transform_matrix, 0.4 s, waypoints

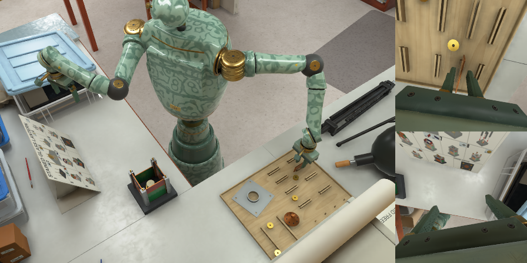R 408 -398 1122, 0 0 -100, 0 -100 0, 110. L 48 621 842, 0 -1 -100, -44 -90 0, 26. Base. Camera 1028 661 2142, -54 -33 -77, -50 87 -2
right matrix: 1.000 0.000 0.000 0.408 0.000 -1.000 0.000 -0.398 0.000 0.000 -1.000 1.122; gripper: 0.110
left matrix: 0.896 -0.443 0.002 0.048 -0.443 -0.896 -0.005 0.621 0.004 0.004 -1.000 0.842; gripper: 0.026
base: 0.000 0.000 0.000

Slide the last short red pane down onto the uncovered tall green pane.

left matrix: 0.896 -0.443 0.003 0.048 -0.443 -0.896 -0.003 0.621 0.004 0.002 -1.000 0.825
